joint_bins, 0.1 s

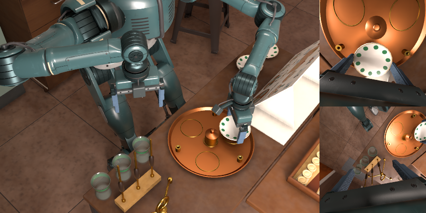R joints 131 61 -109 121 -65 95 -92, 355 -250 283, 1 0 -100, 51 86 0, 110. L joints 80 19 -93 85 -99 83 -54, 480 49 50, 0 1 -100, -87 50 1, 102. Torso joints 326. Base. Camera 937 -657 1119, -49 41 -77, 64 76 -1

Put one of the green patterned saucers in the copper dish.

128 128 128 128 128 128 128 255 126 128 127 128 126 126 129 234 128 128 128 128
